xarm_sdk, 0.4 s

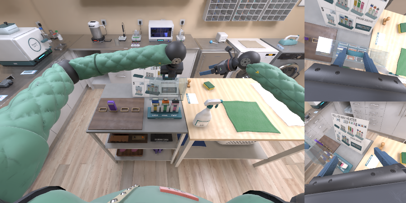R 783 -335 1262, 54 59 -60, 71 -71 -6, 110. L 703 -90 1263, 43 1 -90, 1 -100 0, 50. Base. Camera 145 -4 1671, 67 1 -74, 2 -100 0
right.set_servo_cartesian([782.8, -334.9, 1262.0, -174.0, -52.7, 40.2])
right.set_gripper_position(850)
left.set_servo_cartesian([703.2, -90.2, 1263.0, -179.8, -25.2, 0.3])
left.set_gripper_position(384)
base.move(0.0, 0.0, 0.0)

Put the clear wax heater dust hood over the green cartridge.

right.set_servo_cartesian([782.9, -334.7, 1262.1, -174.0, -52.7, 40.2])
left.set_servo_cartesian([702.3, -89.3, 1223.7, -180.2, -25.5, 1.0])
left.set_gripper_position(296)
